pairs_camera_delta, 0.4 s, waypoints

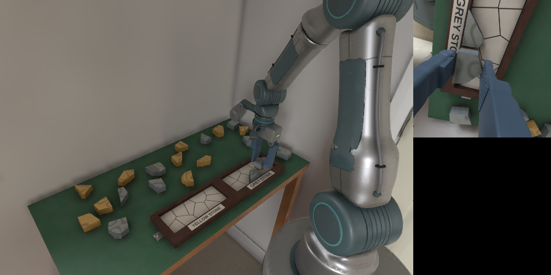R 172 71 952, -5 83 56, -66 -45 60, 37. Base. Camera 643, 5 -83 -55

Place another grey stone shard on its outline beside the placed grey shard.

position x=-1 y=+15 z=+9 rotation rx=-0.6 ry=+0.0 rz=-0.1 grip=-8 | base forward=+0 left=+0 turn_left=+0.0
